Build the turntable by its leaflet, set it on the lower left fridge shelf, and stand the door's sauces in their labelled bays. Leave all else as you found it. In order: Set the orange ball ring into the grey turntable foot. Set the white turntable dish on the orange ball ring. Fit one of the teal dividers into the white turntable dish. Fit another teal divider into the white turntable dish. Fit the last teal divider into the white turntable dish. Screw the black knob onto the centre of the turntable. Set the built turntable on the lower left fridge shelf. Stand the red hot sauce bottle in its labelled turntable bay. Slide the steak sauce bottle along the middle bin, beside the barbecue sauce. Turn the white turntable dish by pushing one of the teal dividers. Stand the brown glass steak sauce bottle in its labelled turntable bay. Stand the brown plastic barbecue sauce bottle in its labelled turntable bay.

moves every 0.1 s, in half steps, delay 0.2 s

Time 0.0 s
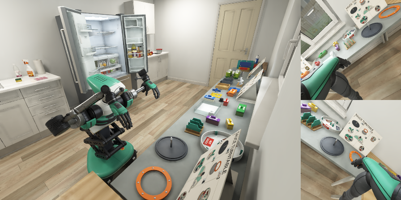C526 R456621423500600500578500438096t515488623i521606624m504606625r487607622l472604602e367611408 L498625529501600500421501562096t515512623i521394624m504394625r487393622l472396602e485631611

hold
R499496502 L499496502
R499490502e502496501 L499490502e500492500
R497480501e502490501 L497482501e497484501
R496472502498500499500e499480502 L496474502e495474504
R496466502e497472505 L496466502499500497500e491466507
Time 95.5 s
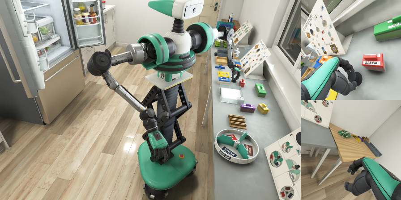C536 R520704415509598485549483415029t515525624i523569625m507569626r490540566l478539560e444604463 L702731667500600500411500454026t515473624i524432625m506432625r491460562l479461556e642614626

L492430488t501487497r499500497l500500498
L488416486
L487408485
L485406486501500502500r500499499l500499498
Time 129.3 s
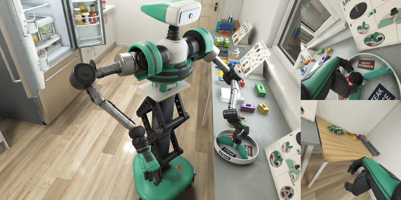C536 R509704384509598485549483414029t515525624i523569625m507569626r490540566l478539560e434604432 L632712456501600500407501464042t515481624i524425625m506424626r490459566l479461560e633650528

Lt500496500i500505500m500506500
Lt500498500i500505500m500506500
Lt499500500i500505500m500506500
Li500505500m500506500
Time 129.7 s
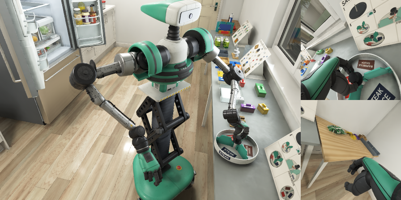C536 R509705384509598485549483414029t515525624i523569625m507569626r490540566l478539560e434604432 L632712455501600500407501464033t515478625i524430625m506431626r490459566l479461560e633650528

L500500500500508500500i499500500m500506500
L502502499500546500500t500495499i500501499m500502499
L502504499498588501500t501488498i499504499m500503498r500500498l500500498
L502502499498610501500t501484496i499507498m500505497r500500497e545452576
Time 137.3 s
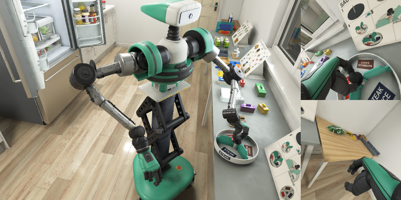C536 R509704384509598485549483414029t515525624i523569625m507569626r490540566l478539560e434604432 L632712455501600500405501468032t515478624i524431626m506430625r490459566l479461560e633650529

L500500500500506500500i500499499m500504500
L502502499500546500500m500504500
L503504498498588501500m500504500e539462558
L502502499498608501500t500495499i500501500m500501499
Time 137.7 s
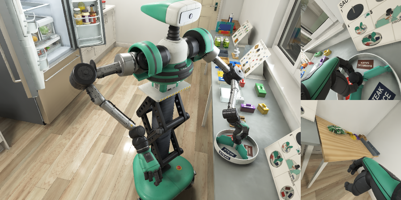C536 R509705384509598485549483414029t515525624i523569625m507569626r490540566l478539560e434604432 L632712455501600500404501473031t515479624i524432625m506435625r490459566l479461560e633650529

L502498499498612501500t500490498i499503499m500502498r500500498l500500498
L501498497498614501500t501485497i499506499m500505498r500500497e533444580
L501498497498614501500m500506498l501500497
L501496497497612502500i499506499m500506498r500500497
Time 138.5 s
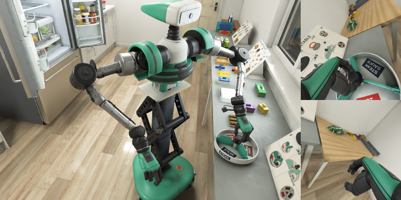C536 R509705384508598485549483414029t515525624i523569625m507569626r490540566l478539560e434604432 L633713455500600500475500597026t515476624i523433625m506437625r491460561l479461556e646630555

L494496495498552501500m499507498r500499497l500499498
L495496496498548501500t502489498m500506498l500499498
L498496497498544501500t502487498m500506498r500499498l500499498
L499496496500544500500
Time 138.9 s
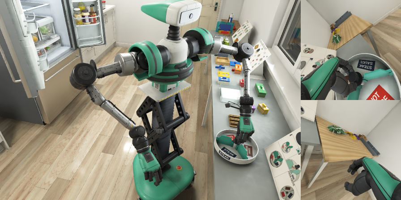C536 R509704384508598485549483414029t515525624i523569625m507569626r490540566l478539560e434604432 L633713455500600499515501599026t514477624i523434625m506437625r490459558l479460553e649621551

L499496498500544500500t501490498i500504499m500504498r499499499l500499499e494534502
L499496498498544501500t500489497
L500496500498558501500t500486497i499505499m500505498r500499499e488552493
L499496498500584500500t499491498i499504499m500504499r500499499
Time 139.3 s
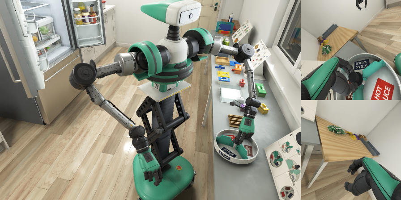C536 R509704384509598485549483414029t515525624i523569625m507569626r490540566l478539560e434604432 L633713455499600499545501589027t516477624i524434625m506437625r490458557l478459551e649621548

L497496499498606501500t499489498i499505499
L496498498498614501500t499489498i499507499m500506498
L494498499498614501500t499487497i499508498
L496498501498614501500e465506388
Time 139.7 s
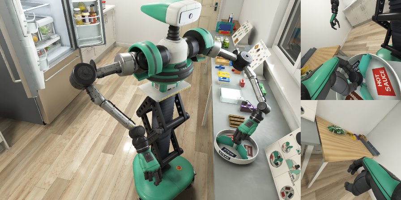C536 R509704384509598485549483414029t515525624i523569625m507569626r490540566l478539560e434604432 L632713454499600499590502544026t516476624i524433625m506437625r490457556l478458551e646630541

L496500501500614500500t500486497i499509498m499508497
L497500502499614498500
L495500503499614498500e458486417
L497500502499614498500
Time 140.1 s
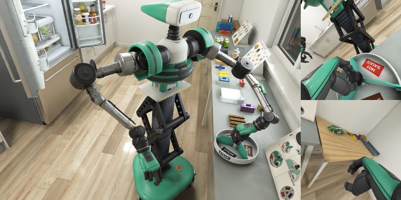C536 R509704384508598485549483414029t515525624i523569625m507569626r490540566l478539560e434604432 L632713454498600500593502463025t516476624i524433626m506438625r490457556l478458551e639633519

L498500501501594497500t499485497m500505498
L498502501502550499500
L500502500502516499500
Lt497486496i499510497
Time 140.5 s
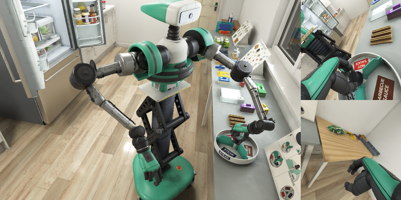C536 R509704384509598485549483414029t515525624i523569625m507569626r490540566l478539560e434604432 L631713455498600501546501411025t517475624i524433626m506439625r490457556l478458551e632631505

hold
L500500500t499492499i499505499m500503499
L499498498t501499500i499500500m500501500
L499496498t501501500i499499500m500499500
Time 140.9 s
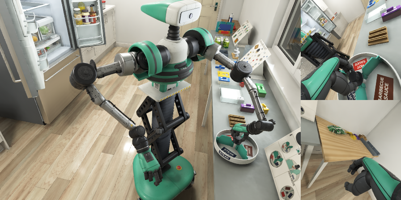C536 R509704384509598485549483414029t515525624i523569625m507569626r490540566l478539560e434604432 L631713455498600501544502410025t516475624i525433626m506438625r490457556l478458551e631631504

Lt501501500i500499500m500499500
L503496501t500502500i500498500m500498500
L503492501t500503500i500498500m500497500
L503490501501478497500t499507500i500493500m500488500r500502502l500501502
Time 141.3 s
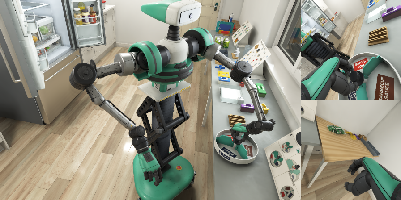C536 R509704384509598485549483414029t515525624i523569625m507569626r490540566l478539560e434604432 L631712455498600501544502410028t517477625i524431626m506437625r490457556l478458551e631631504

L503492501502436499500t499505500r500502506l500501503e518498526
L503496501502402499500t499502500i499497500r500500505l501503504e530502545
L504496499502388499500r500500503l501501505
L504498499501386502500r500500502
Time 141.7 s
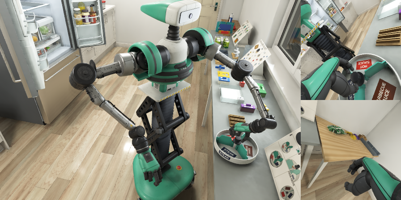C536 R509705384509598485549483414029t515525624i523569625m507569626r490540566l478539560e434604432 L631711454499600501569501427043t516483625i524424626m506426625r490459560l478460554e633630507

L506498501501388502500m501500500r500500502l500500503e543500599
L506498501500388500500r500500502
L503498501500386500500r500500502l500500502e534486610
L503498501500386500500t500499500i500500499r500500502
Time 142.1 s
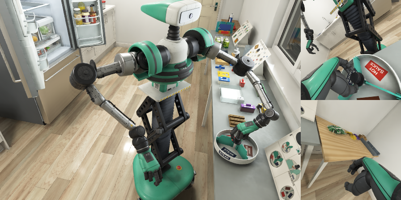C536 R509705384509598485549483414029t515525624i523569625m507569626r490540566l478539560e434604432 L632711454499600501600501501043t515482625i523425626m506425625r490459563l478461558e642631523

L502500503500388500500
L502500503500400500500r500501501e511470570
L498498501498426501500r500501501
L497498499498446501500e507470517
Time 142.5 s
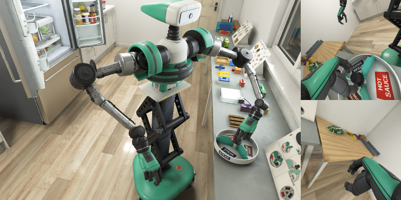C536 R509704384509598485549483414029t515525624i523569625m507569626r490540566l478539560e434604432 L633711454499600500567501574042t515482625i523425625m507425625r490459565l478461560e647628545

L498502501500454500500
L500500500500454500500e506468498
L498498501501454502500
L497498502501454502500
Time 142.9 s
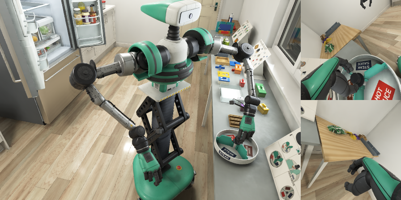C536 R509705384509598485549483414029t515525624i523569625m507569626r490540566l478539560e434604432 L633711454500600499532501595042t515482625i523425625m507425625r490460566l478461560e649621550

L501502504502450499500
L504500502502448499500
L504500502500448500500
L504500502502430499500
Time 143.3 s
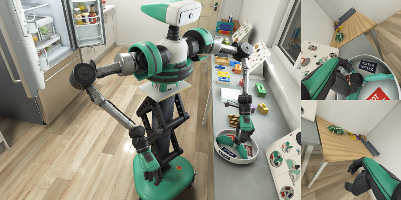C536 R509704384509598485549483414029t515525624i523569625m507569626r490540566l478539560e434604432 L632711455499600499498501600042t515482625i523425625m507425625r490460566l478461560e649621553

L502500503501404497500
L501500502501390497500e486550459
L498500501501386497500
L497500499502386499500
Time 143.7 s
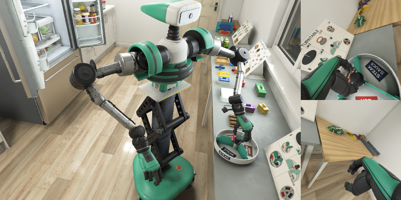C536 R509704384509598485549483414029t515525624i523569625m507569626r490540566l478539560e434604432 L633711455500600499443501582042t515482625i523425625m507425625r490460566l478461560e646629554

L496504501502388499500e470550414
L497508502504388499500
L497512502504390499500
L494510502504424499500
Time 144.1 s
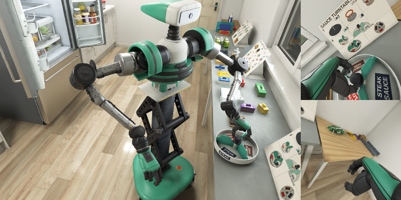C536 R509705384509598485549483414029t515525624i523569625m507569626r490540566l478539560e434604432 L633711455501600498401501513042t515482625i523425625m507425625r490460566l478461560e642640539

L494504502503468501500
hold
hold
L500502500t500498500i500501500m500502500
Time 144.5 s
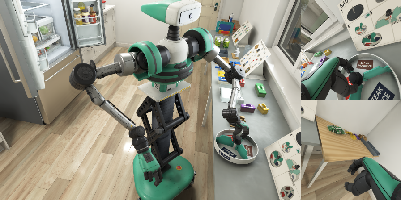C536 R509705384509598485549483414029t515525624i523569625m507569626r490540566l478539560e434604432 L632712455501600500405501469042t515482625i523425625m507425625r490460566l478461560e635648528

Lt500495500i500504500m500505500
Lt499495500m500505500
L500500500t499495500i500504501m500505500
Lt499500500i500504501m500505500
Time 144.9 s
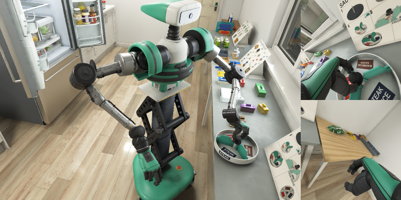C536 R509704384509598485549483414029t515525624i523569625m507569626r490540566l478539560e434604432 L632712455501600500405501469036t516479625i523427625m507428625r490460566l478461560e635648528

Li500505500m500505500
Li500507500m500505500
L501502502500508500500i500507500m500506500
L502504499500548500500t500497499i500502499m500501499e524478527
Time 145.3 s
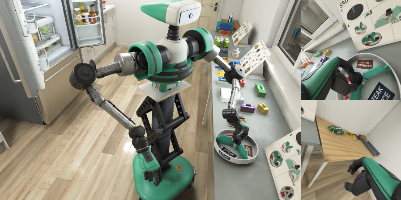C536 R509704384509598485549483414029t515525624i523569625m507569626r490540566l478539560e434604432 L632712455501600500405501469030t515478625i523432626m507434626r490460566l478461560e635648528

L502506499498594501500t501487497i500504498m499503498r500500499l501500499
L502504499498616501500t502479495i499508497m499506497r500500497l501500497
L502502499498620501500t503474493i498511496m499510496e539446585
L503502498498620501500t502476493r500500497l501500497
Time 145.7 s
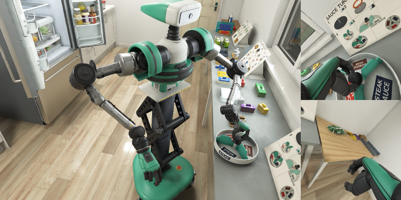C536 R509705384509598485549483414029t515525624i523569625m507569626r490540566l478539560e434604432 L632713455501600500401501514027t515477624i524434625m506437625r490460565l479461559e639643534

L503500498498620501500i498512496r500500497e522442572
L502500496497612502500i499512497r500500497l500500498
L501500497497604502500r500500497l500500498
L499500496497586502500e514452503
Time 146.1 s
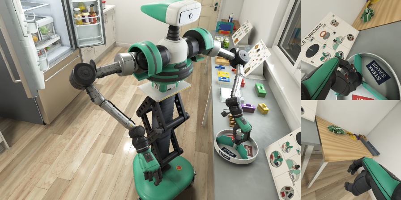C536 R509704384509598485549483414029t515525624i523569625m507569626r490540566l478539560e434604432 L632713455501600500448500585025t515476624i523434625m505437625r490460561l479461556e646632550

L499500496497560502500i498513496r500499497l500499498
L498498497497542502500
L497498495498538501500
L497498495498538501500r499499499l500499498
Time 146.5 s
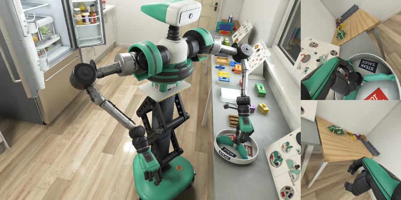C536 R509704384509598485549483414029t515525624i523569625m507569626r490540566l478539560e434604432 L633714455499600499501501600025t515476624i524434625m505437625r490460558l479460553e648622552

L499498496500536500500e503478476
L499498496499538498500
L499498496499546498500r500498499e494538509
L501498497498554501500e490558510
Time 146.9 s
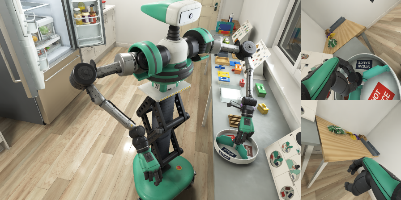C536 R509704384509598485549483414029t515525624i523569625m507569626r490540566l478539560e434604432 L633714455500600499527501596025t515476624i524435625m505437624r490459557l478459551e649616547

L501498497498558501500e487560502
L501498497498558501500e487552487
L501498497498560501500
L501498497498564501500t500477493m501508497
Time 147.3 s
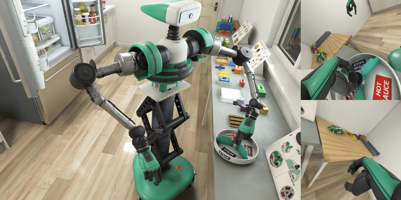C536 R509704384509598485549483414029t515525624i523569625m507569626r490540566l478539560e434604432 L632714455499600499562501579025t515476624i524434625m505438624r490457556l478459551e648626548

L499498498500566500500
L499498498500566500500
L499498498500568500500
L499498498501564502500
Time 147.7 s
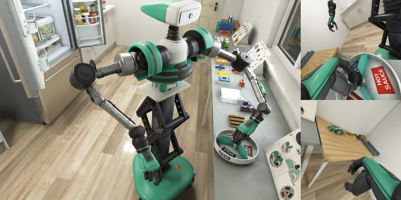C536 R509704384509598485549483414029t515525624i523569625m507569626r490540566l478539560e434604432 L632714454499600499590501543025t515476624i524434625m507437625r490457556l478459551e645632540

L499498498501542502500
hold
L500498500500504500500
hold
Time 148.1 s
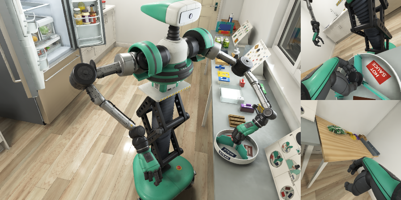C536 R509704384509598485549483414029t515525624i523569625m507569626r490540566l478539560e434604432 L632714454498600499600502507025t516476624i524434625m507437625r490457556l478459551e642634528

hold
L500498500502526499500e492494471
L497500499500546500500
L497498499500536500500
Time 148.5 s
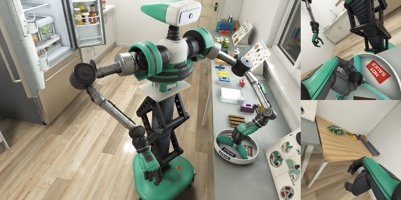C536 R509704384509598485549483414029t515525624i523569625m507569626r490540566l478539560e434604432 L632714454498600499600502505025t516476624i524434625m507437625r490457556l478459551e642634528

Lt497478494i498514496
hold
hold
L498500501500526500500
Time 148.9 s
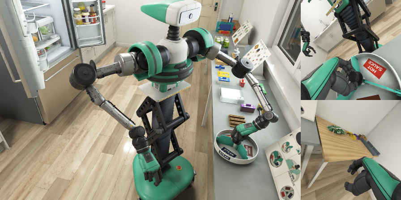C536 R509705384509598485549483414029t515525624i523569625m507569626r490540566l478539560e434604432 L632713454499600500599501484025t517475624i524433626m507438625r490457556l478459551e640633522

L498500501500548500500
L498500501501538502500
Lt495478493m500507497
hold
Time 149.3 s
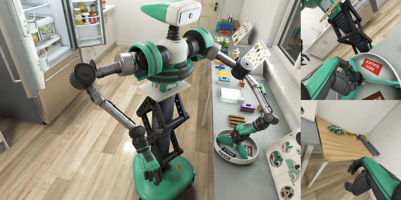C536 R509704384509598485549483414029t515525624i523569625m507569626r490540566l478539560e434604432 L632713454499600500594501465025t517475624i524433626m507438625r490457556l478459551e638634517

hold
L498500501500526500500
L498500501500548500500e480492463
L499500503500536500500
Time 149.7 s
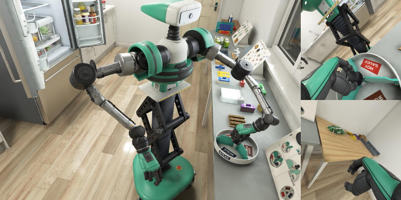C536 R509704384509598485549483414029t515525624i523569625m507569626r490540566l478539560e434604432 L632713454498600500592502461025t516475624i524433626m507438625r490457556l478459551e637634516

L502500503500514500500
Lt504482495i498518494
hold
hold
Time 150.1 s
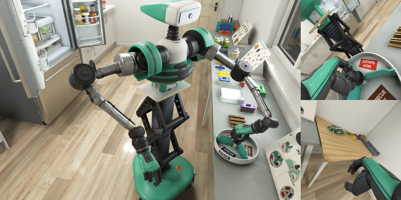C536 R509705383509598485549483414029t515525624i523569625m507569626r490540566l478539560e434604432 L631713454498600501582502442019t510471623i524433626m507441624r490457556l478459551e634633511

Lt506481495m499504499
hold
hold
hold
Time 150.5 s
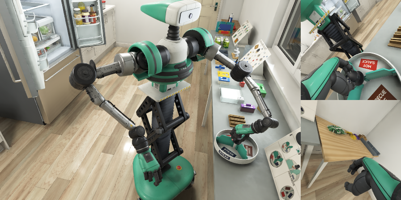C536 R509705384509598485549483414029t515525624i523569625m507569626r490540566l478539560e434604432 L631713454498600501582502442018t510471623i524434626m506442624r490457556l478459551e634633510

Lt507481494i497518494
hold
hold
hold
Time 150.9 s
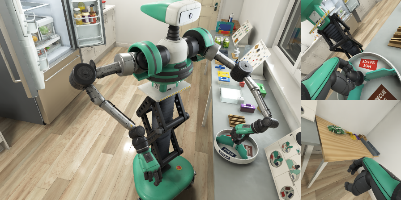C536 R509705384509598485549483414029t515525624i523569625m507569626r490540566l478539560e434604432 L631713454498600501582502442018t511471623i524434626m506442624r490457556l478459551e634633510

Lt508481494
L505500504502496499500t506487496i498513496m500502499
L508498509502476499500t502496499i499504499m500501500
L512496511500462500500t500501500i500499500m500499500
